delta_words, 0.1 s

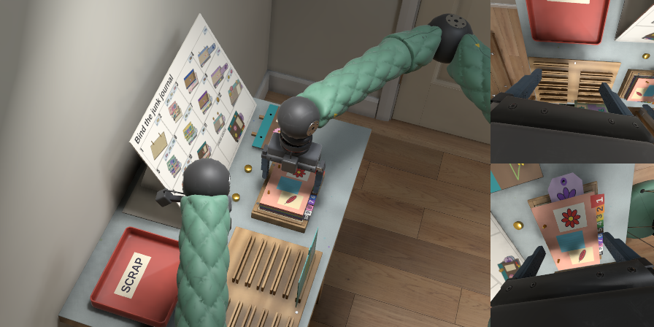R 146 1461 1140, 0 100 0, 95 0 -32, 110. L -35 1360 888, 0 100 0, 48 0 88, 110. Base. Camera 1524, 2 78 63, 100 -3 0

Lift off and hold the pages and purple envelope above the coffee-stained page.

R down 14 near 1 tipaway 0 L right 0 B500500500
